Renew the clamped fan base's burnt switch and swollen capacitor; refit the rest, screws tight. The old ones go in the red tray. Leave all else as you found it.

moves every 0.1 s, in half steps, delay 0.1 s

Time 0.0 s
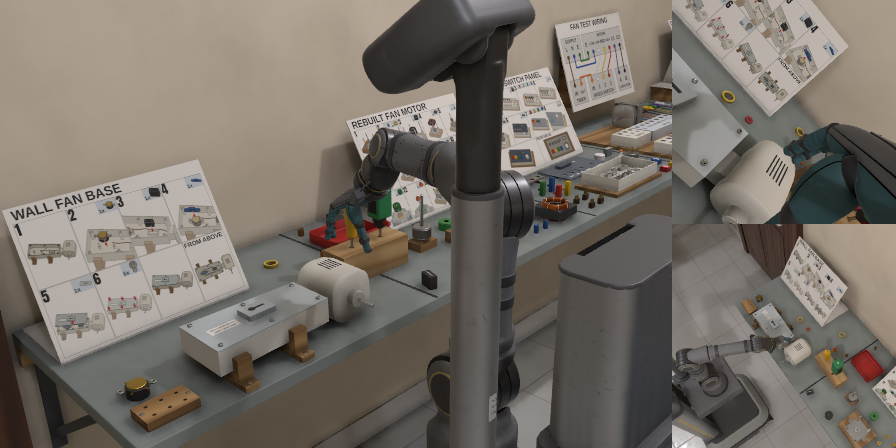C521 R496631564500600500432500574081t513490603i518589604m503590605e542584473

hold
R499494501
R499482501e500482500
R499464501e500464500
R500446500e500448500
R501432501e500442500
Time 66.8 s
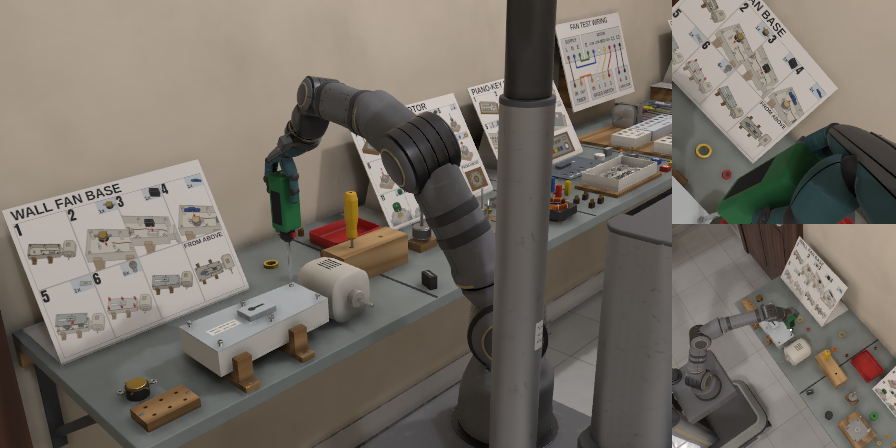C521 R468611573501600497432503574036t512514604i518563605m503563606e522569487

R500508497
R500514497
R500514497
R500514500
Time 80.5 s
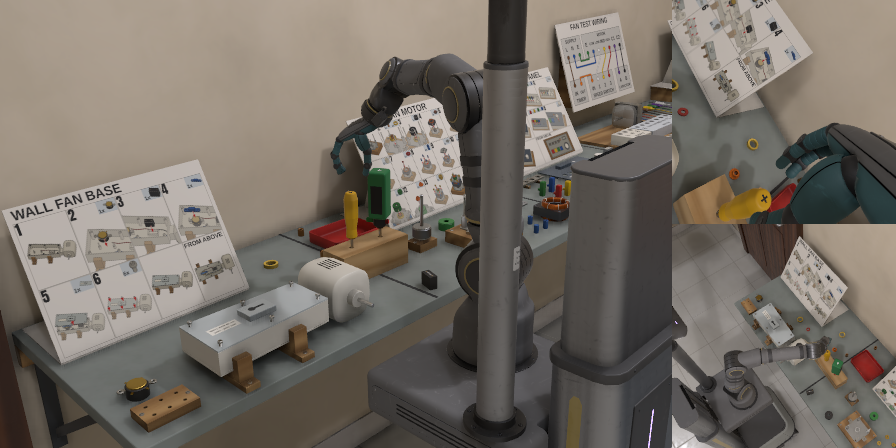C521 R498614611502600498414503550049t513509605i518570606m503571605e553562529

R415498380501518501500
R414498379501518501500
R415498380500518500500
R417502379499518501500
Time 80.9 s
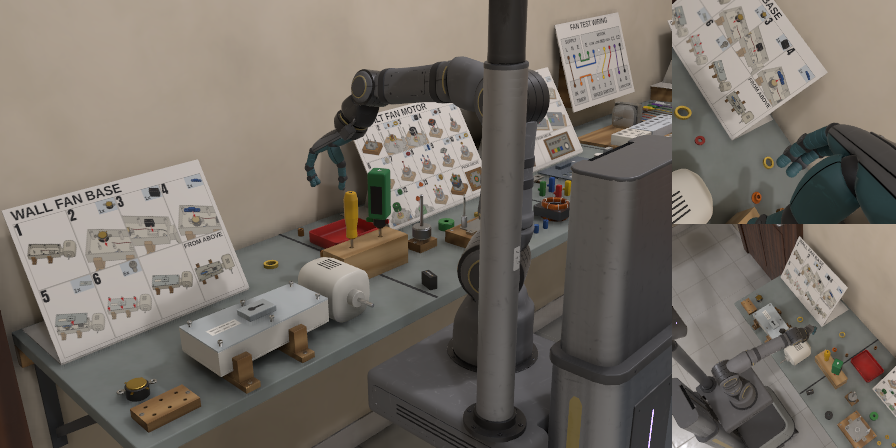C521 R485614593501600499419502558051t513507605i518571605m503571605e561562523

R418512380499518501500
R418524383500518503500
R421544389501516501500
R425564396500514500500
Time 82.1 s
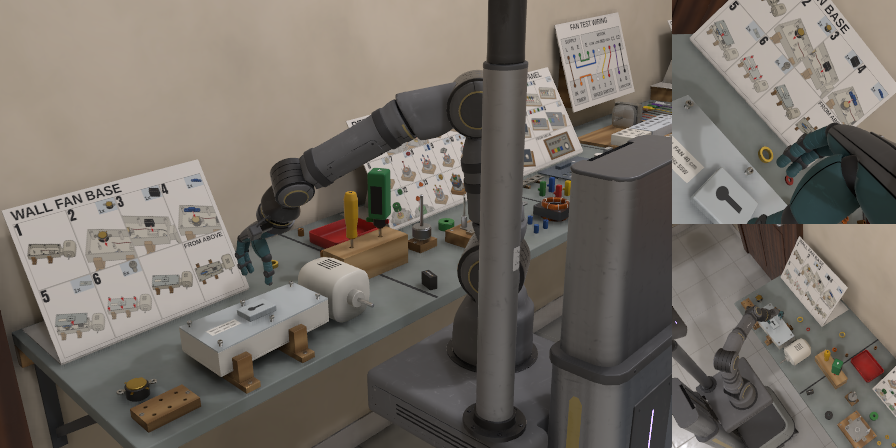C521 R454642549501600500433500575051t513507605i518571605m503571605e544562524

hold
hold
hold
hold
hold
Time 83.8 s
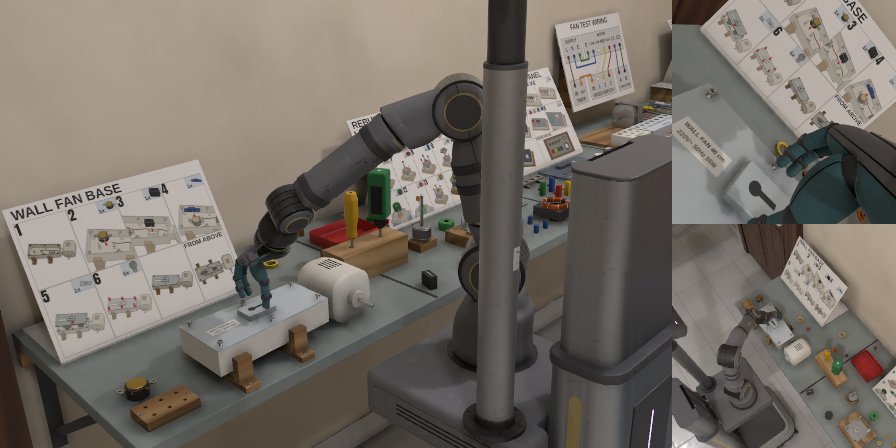C521 R454651547500600500433500574051t513507605i518571605m503571605e540563525

R501520501
Rt500504500i500495500m500495500
Rt500504500i500495500m500495500
Rt500504500i500495500m500495500
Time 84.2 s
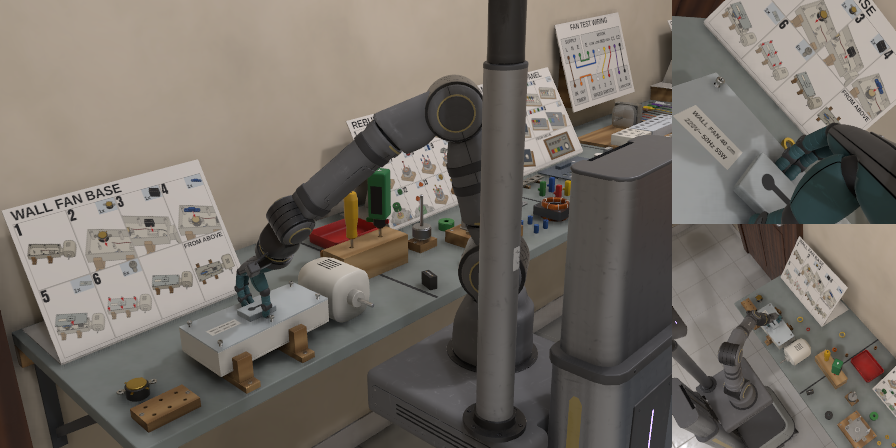C521 R454654547500600500433500574042t513511605i518565606m503566605e538564525

Rt500504500i500495500m500495500
Rt500500499i500499500m500499500
Rt500509498i500494499m500498499
Rt501517496i499489497m500495498
Rt501523495i499486496m500493498
R500496503
R500490503t502522495i500485497m500492498
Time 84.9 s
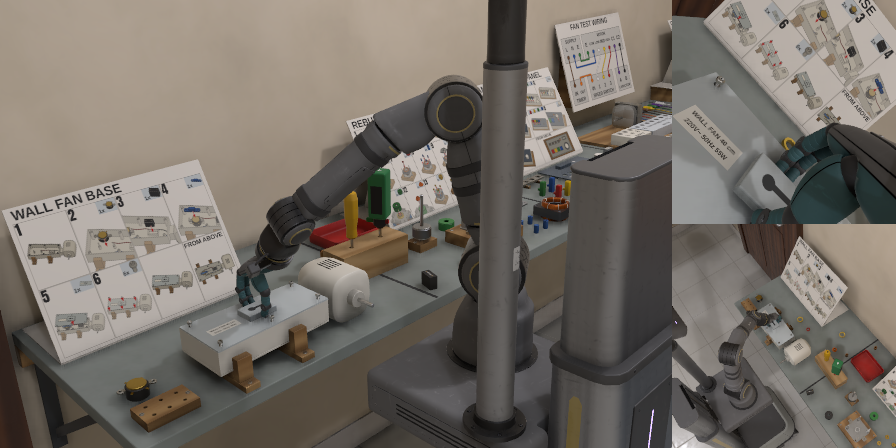C521 R454654547500600500433500574035t513515604i517562605m503562605e538564525

R500486503
R501482501
R501484501
hold
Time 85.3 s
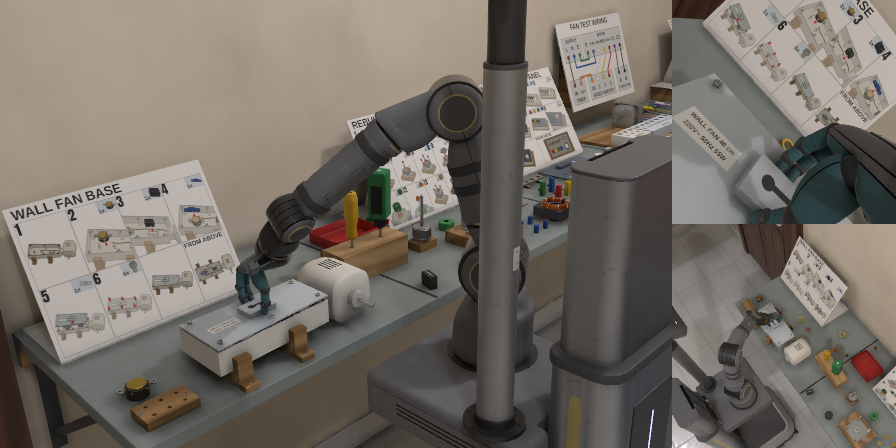C521 R454653547500600500433500574035t513514604i518561605m503562605e540563525

hold
hold
hold
R500480500
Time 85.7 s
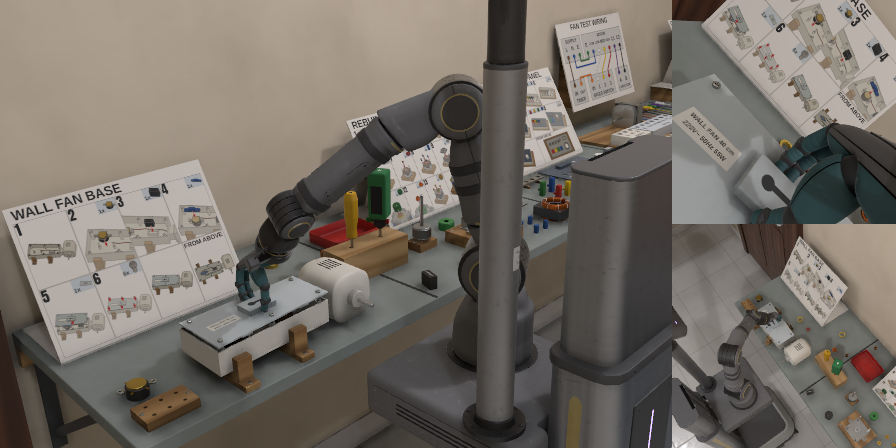C521 R454652547500600500433500574035t513514604i518561605m503562605e540563525

R493464502
R463460507
R428470512
R394484515500498500500
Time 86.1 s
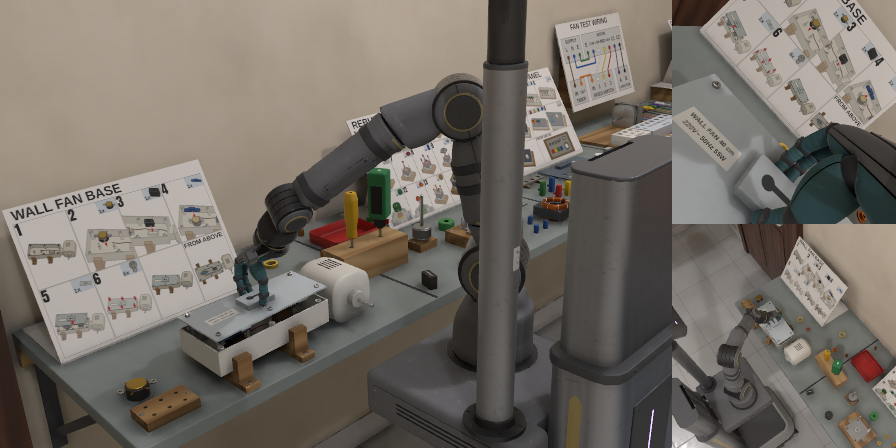C521 R451647548500600500433500574035t513514604i518561605m503562605e539563525

R374492516
R366496516
R362500517500498503500
R363510519
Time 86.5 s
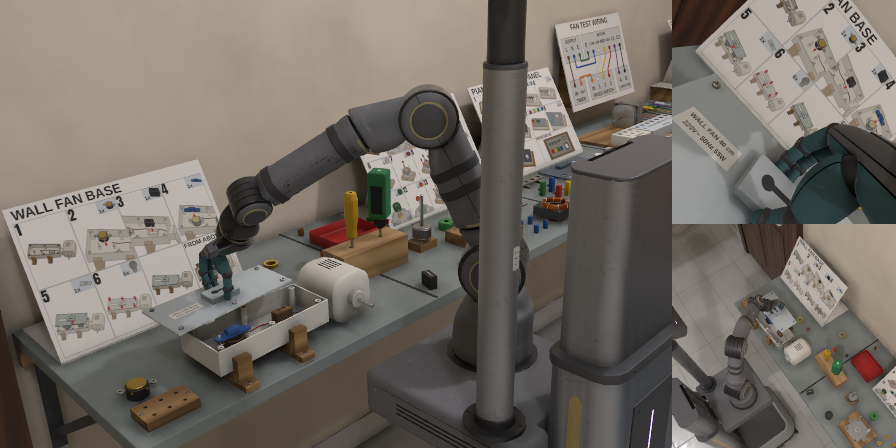C521 R432646550501600500433501574035t513514604i518561605m503562605e522570530

R366520519
R373540517
R383556515500498503500
R407570514
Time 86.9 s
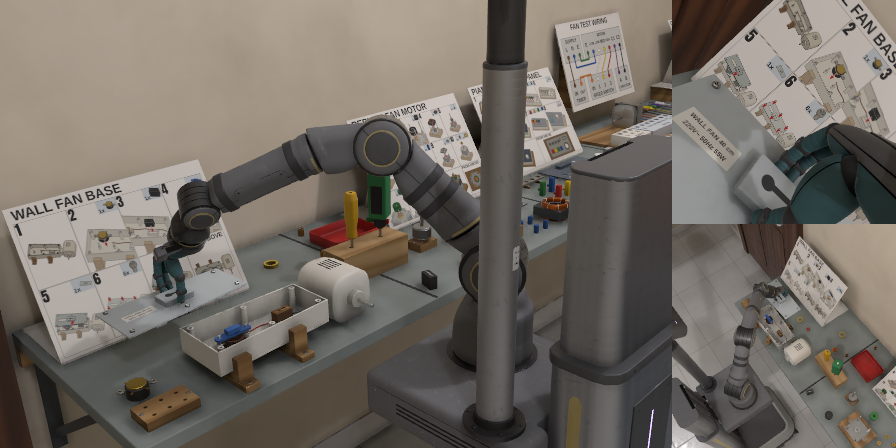C521 R412649552501600500432501573035t513514604i518561606m503562605e506585533

R431574512
R459574508
R479574505
R490570502
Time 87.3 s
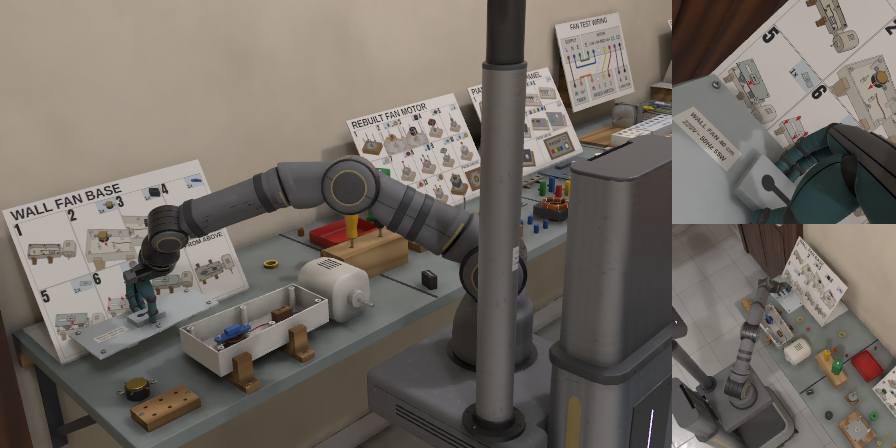C521 R401661554500600499432501573035t513514604i518561606m503562605e497597533

R499560501
R500542500
R501526501t502517497i499489498m500494499
Rt500506499i500496499m500498499
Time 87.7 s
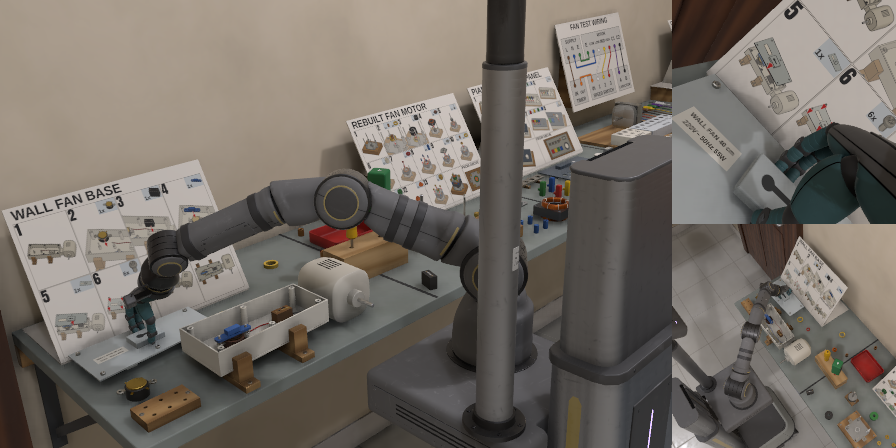C521 R400670554500600500432500573035t513514604i518561606m503562605e495601533

R501506501t500499500i500501500m500501500
Rt500499500i500501500
Rt500498500i500502500m500502500
Rt500498500i500502500m500503500
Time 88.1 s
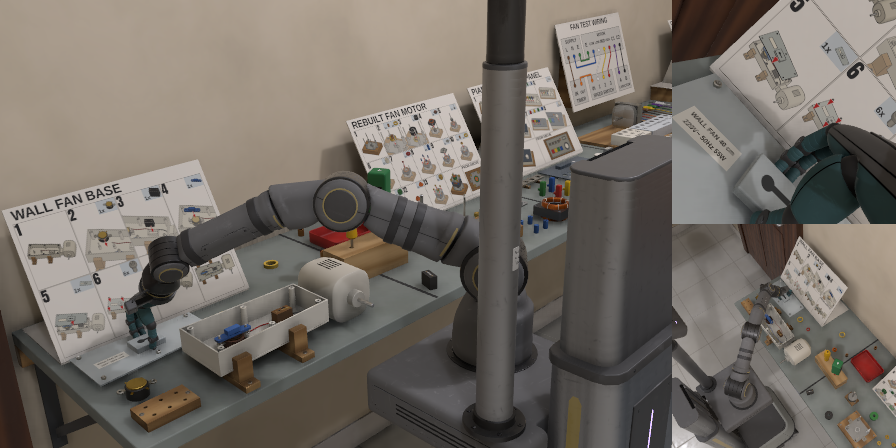C521 R400671554499600500432500573038t513512604i518563606m503563605e495601533

Rt500495500i500507500m500506500
hold
Rt500498500
hold
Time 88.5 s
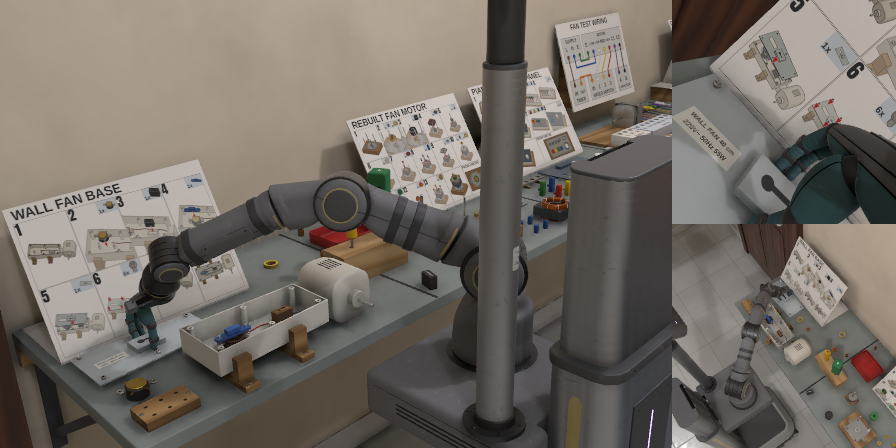C521 R400671554499600500432500573048t513508604i518569606m503569605e495601533

Rt500501500
hold
R501498499
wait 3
R501482501
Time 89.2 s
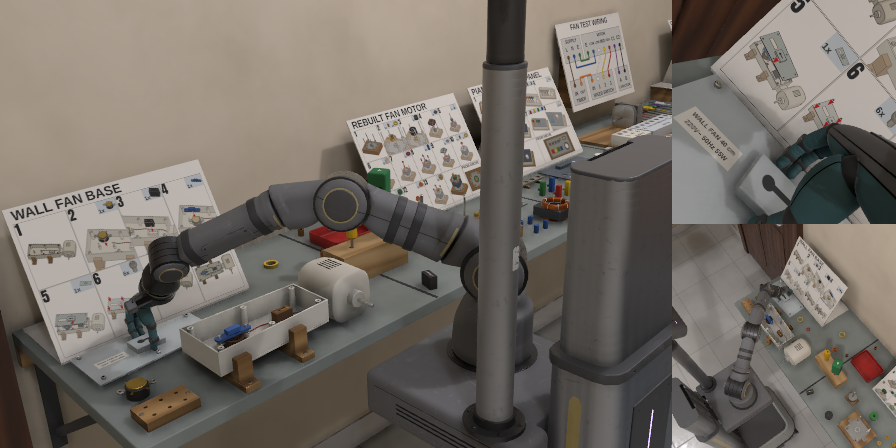C521 R400671553499600500432500573048t513509604i518570606m503569605e495601533

R503462500t500503500i500498500m500497500
R510436496t500509500i500492500m500492500
R524420487t500505500i500494500m500495500
R547414471t500507500m500498500
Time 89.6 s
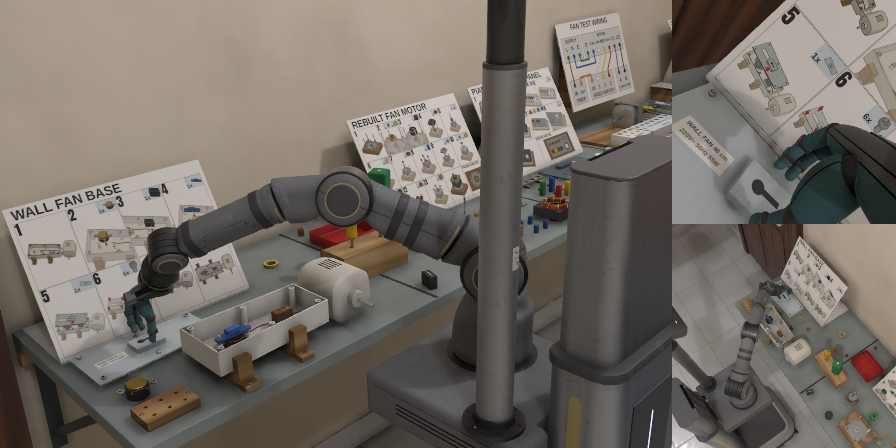C521 R401664553499600500432500573037t513514605i518565606m503564605e497597532

R574420454t500501500i500497500m500498500
R595430444t500504500i500495500m500495500
R609440444500502500500t500504500
R619452451t500505499i500496499m500499500
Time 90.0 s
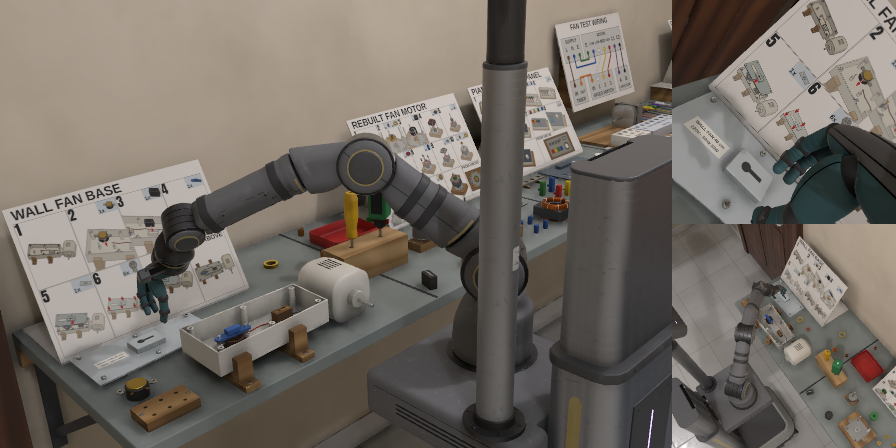C521 R413652545499600500432499573030t513518605i518560606m503560605e509581529

R626464460499504499500t501513497i499491498m501497499
R628478470t500501500i500498500m500499500
R625488479500504497500t500507499i500495499m500496499
R609496488t499495502i500504501m500500501
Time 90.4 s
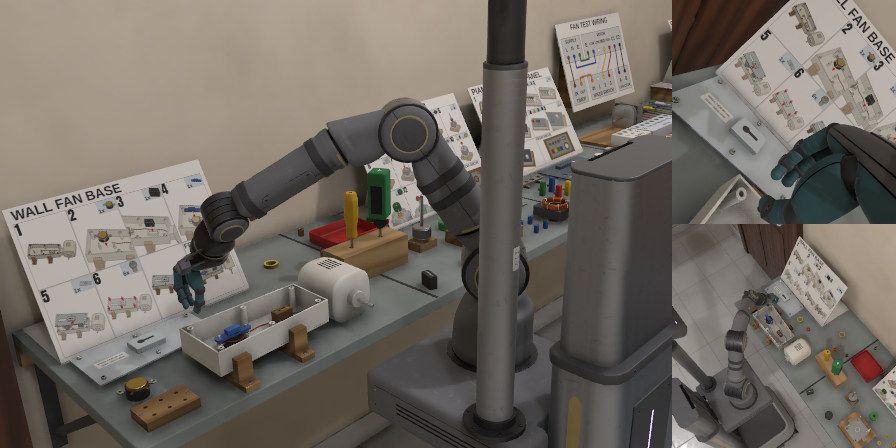C521 R432648539498600500433499574020t513524604i518555605m503558605e524569525

R586498494t499496501
R555500497
hold
hold
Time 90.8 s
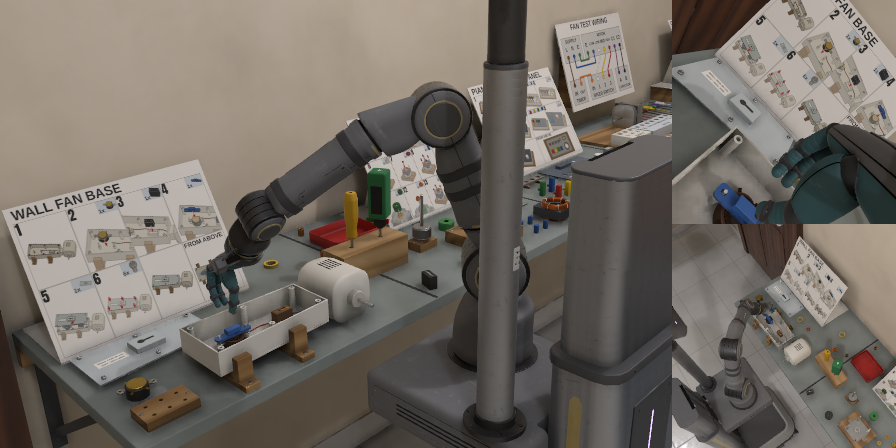C521 R443648538499600500433499575025t513520605i517558605m504558606e533565524

hold
hold
R500514500499500499500
R500528500
R500542500
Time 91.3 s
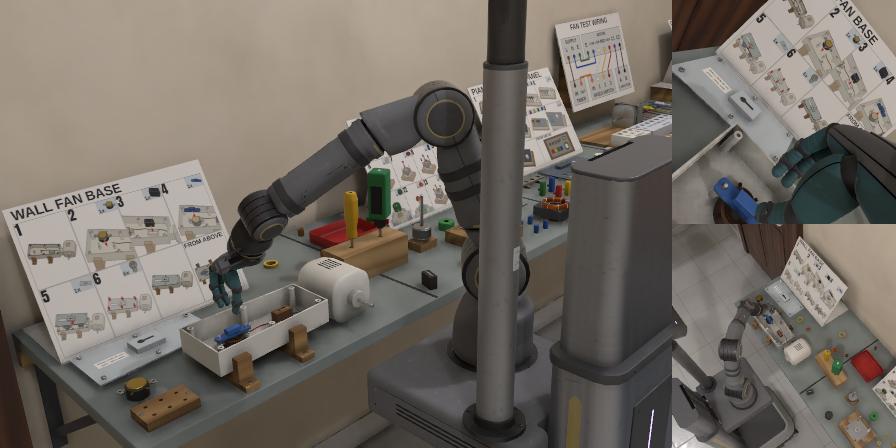C521 R443648538499600500433500575026t512520605i517558605m504558606e532565524

R500546500
R500544500
R501540501t500504500i500497500m500496500
R501530501t500506500i500494500m500494500
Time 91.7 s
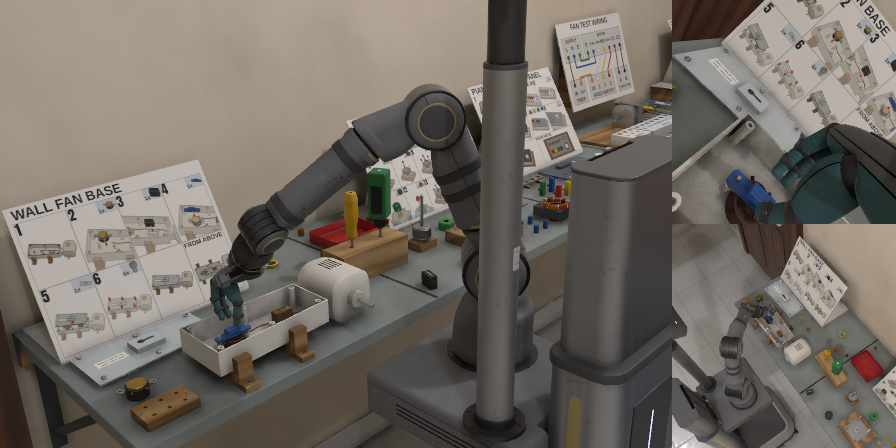C521 R443655538500600500433500575026t512520605i517558605m504558606e529567524

R502520504t500506500
R500510503500500500500t500505500i500494500m500494500
Rt500505500i500494500m500494500
Rt500505500i500494500m500494500
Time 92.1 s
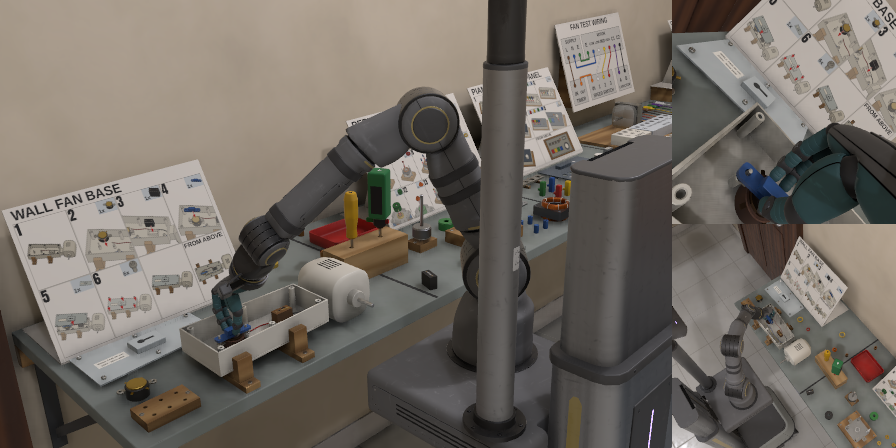C521 R443659538500600500433500575013t513526605i517552606m504552606e528567524

Rt500503500i500494500
Rt501506498i500496498m500497498
Rt502517493i499489495m500494496
Rt503527487i499483491m500490494
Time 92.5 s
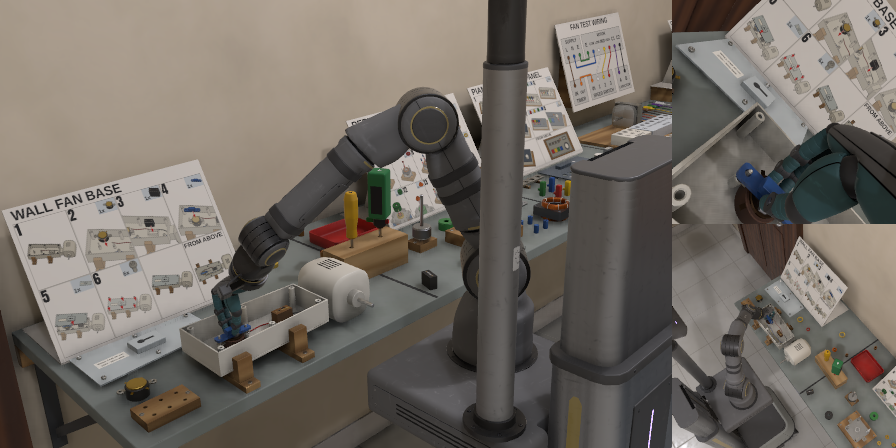C521 R443659538500600500433500575009t513528605i518549606m503549606e528567524

Rt503529486i499482491
Rm501489495
hold
R501488501
R501468501
R491448489
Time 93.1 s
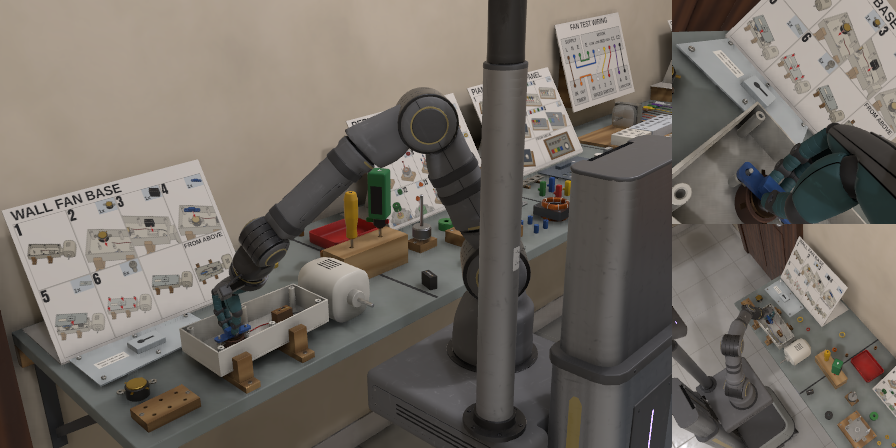C521 R443659538500600500433500575006t513529604i518548605m504549605e528567524

R477438467
R456448436
R436466408
R424488389
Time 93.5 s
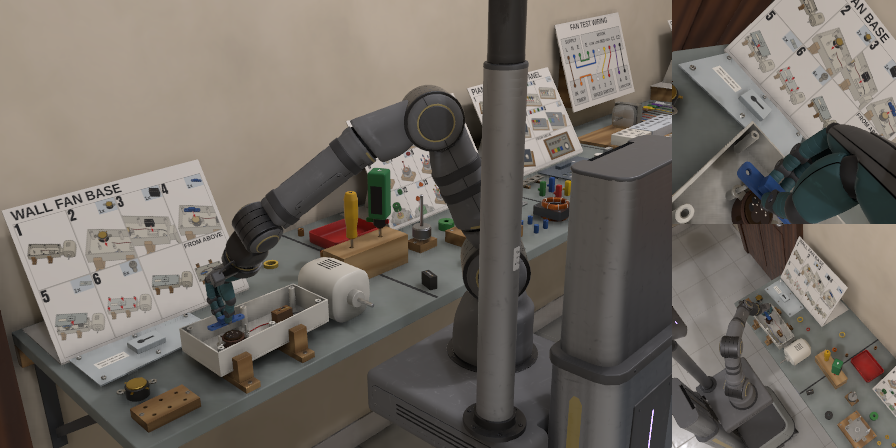C521 R439650532500600500433500575006t513530604i518548605m504549605e527567523

R418502380
R419524382500500500500
R425546390
R438568408
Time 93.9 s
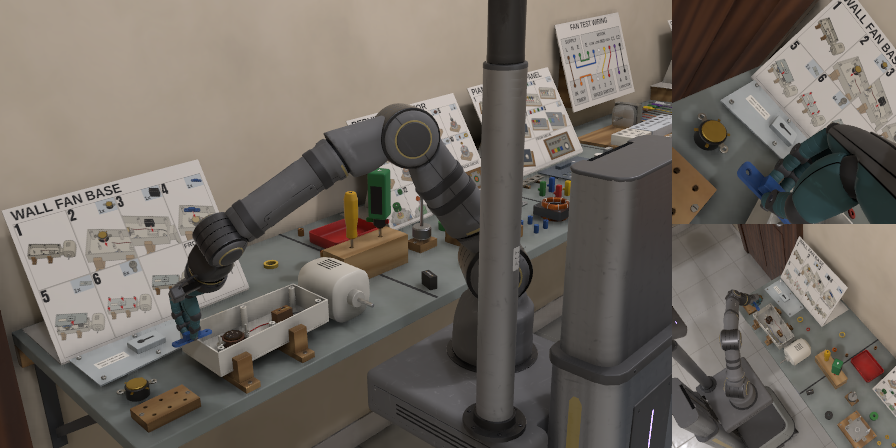C521 R427651514501600500433501575006t513530604i518548605m504549605e514576517

R457578435
R475580462
R488574483
R496560493
